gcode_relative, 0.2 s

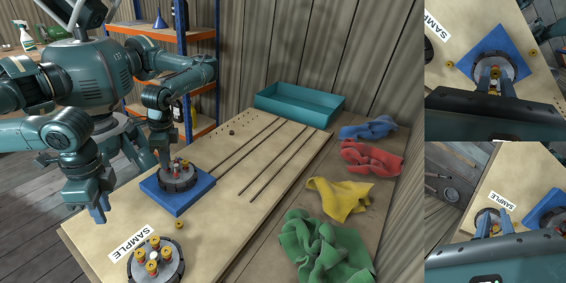R 521 -265 164, -1 -1 -100, -71 71 0, 22. L 449 -34 122, 0 -1 -100, -62 78 -1, 22. Base. Camera 917 -359 567, -54 63 -56, 76 65 -1

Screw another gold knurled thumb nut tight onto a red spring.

T2 G91 G1 X0.0 Y0.0 Z0.0 A0.1 B-0.2 C-25.5 S0.0
